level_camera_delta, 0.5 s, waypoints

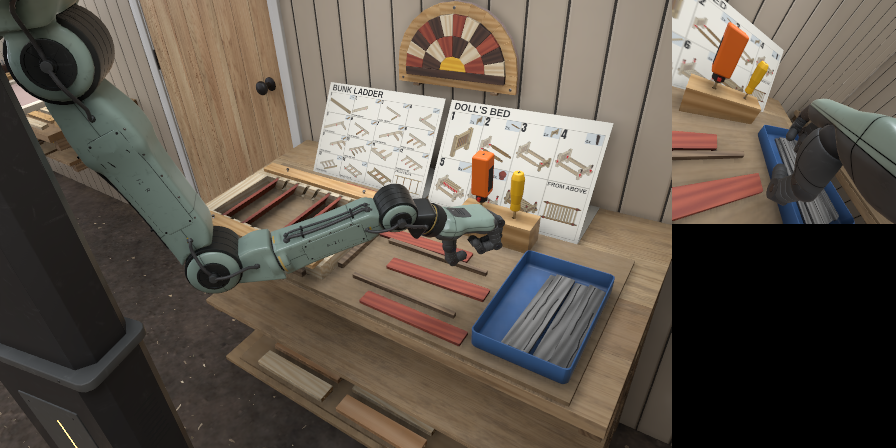R 222 689 862, 29 95 11, 91 -31 26, 29, tips 22 23 129, 22 90 131, 8 52 89, -13 49 79. Camera 1642, -7 56 83, 99 12 0

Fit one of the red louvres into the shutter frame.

R462518530487453516499t500500500i500499499m500500500r500500500
